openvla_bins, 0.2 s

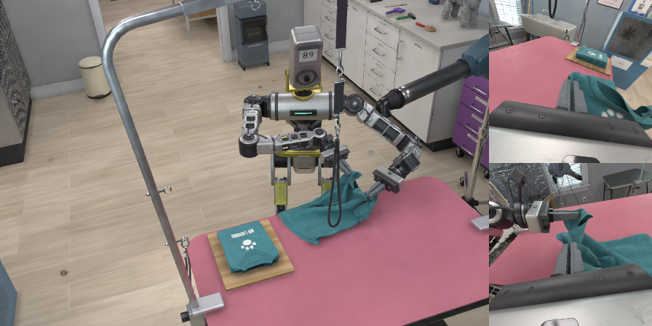R 408 37 1897, 49 70 -52, -87 34 -37, 4. L 461 116 1787, -79 56 -26, -55 -44 71, 4. Base. Camera 2189, -8 -82 -57

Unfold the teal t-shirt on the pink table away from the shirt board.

147 138 137 132 120 126 0 147 138 137 135 138 125 12 128 128 128
